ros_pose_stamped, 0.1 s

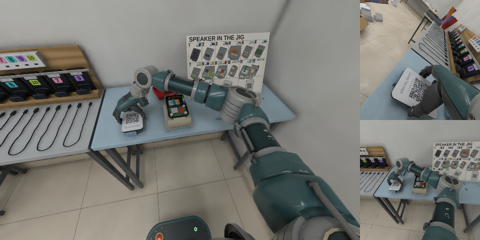R 550 128 38, 1 0 -100, 1 100 0, 88, tips 15 -7 123, 24 95 125, 6 97 125, -10 40 65, -22 39 60. Base. Camera 130 -15 497, 63 -11 -77, -18 -98 0
pose: {position: {x: 0.5502, y: 0.1279, z: 0.0384}, orientation: {x: 0.006, y: 1.000, z: 0.002, w: 0.004}}
gripper: {position: 0.0875}
thumb: {thumb_x: 0.0145, thumb_y: -0.0065, thumb_z: 0.1235}
index: {index_x: 0.0240, index_y: 0.0949, index_z: 0.1247}
middle: {middle_x: 0.0063, middle_y: 0.0970, middle_z: 0.1251}
ring: {ring_x: -0.0099, ring_y: 0.0398, ring_z: 0.0655}
little: {little_x: -0.0215, little_y: 0.0391, little_z: 0.0597}
base: {forward: 0.0000, left: 0.0000, turn_left: 0.000}

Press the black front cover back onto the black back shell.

pose: {position: {x: 0.5501, y: 0.1279, z: 0.0385}, orientation: {x: 0.006, y: 1.000, z: 0.002, w: 0.004}}
gripper: {position: 0.0734}
thumb: {thumb_x: 0.0147, thumb_y: -0.0063, thumb_z: 0.1241}
index: {index_x: 0.0238, index_y: 0.0929, index_z: 0.1253}
middle: {middle_x: 0.0063, middle_y: 0.0933, middle_z: 0.1251}
ring: {ring_x: -0.0098, ring_y: 0.0399, ring_z: 0.0653}
little: {little_x: -0.0211, little_y: 0.0391, little_z: 0.0589}
